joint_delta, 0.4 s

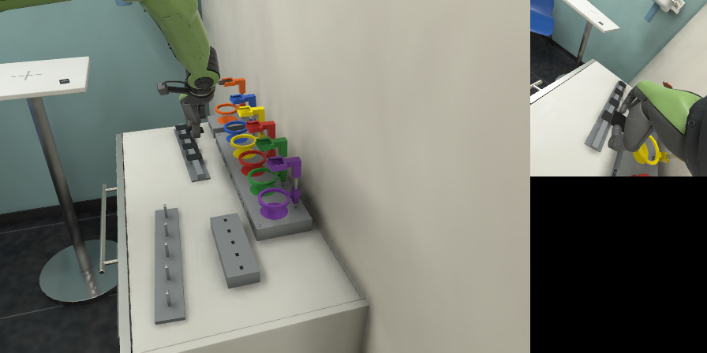R joints -50 110 91 18 85, 445 -442 119, 0 0 -100, 85 53 0, 16, tips 17 25 107, 17 67 108, 7 45 63, -11 43 56. Torso joints 815. Base. Camera -431 -826 602, 82 19 -54, 23 -97 0

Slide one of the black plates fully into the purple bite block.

R497499502494498484t500504497i500494498m500500500r500500500 T509 B500500500
